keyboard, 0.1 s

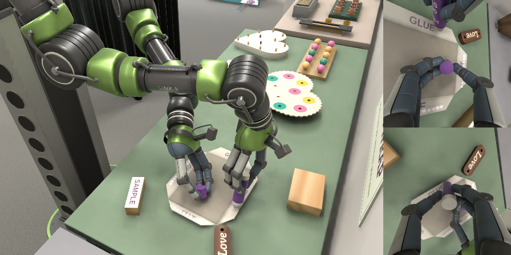R 91 537 444, -20 93 -32, -75 -36 -56, 13, tips 0 -15 145, 12 15 146, -12 15 146. L -1 573 457, 30 74 -60, -48 -43 -77, 15, tips 0 17 145, 12 -15 146, -12 -15 146. Base. Camera 601, -2 65 76, 100 3 0

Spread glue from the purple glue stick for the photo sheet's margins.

R> d7 w12 x13 L> x14
